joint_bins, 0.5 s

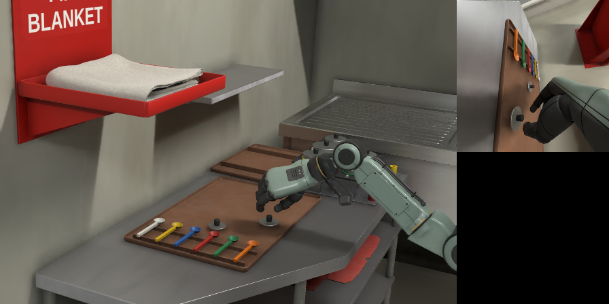R joints -60 9 117 8 -70 -58, 363 518 56, 59 26 -76, -29 95 10, 13, tips 20 33 148, 20 79 150, 8 52 89, -13 49 79. Torso joints 545. Base. Camera -1286 713 716, 95 -5 -30, -3 -100 5

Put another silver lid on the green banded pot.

129 123 120 130 141 125 30 128 128 128 128 128 128 128 128 128 128 128 128 128 128 128 128
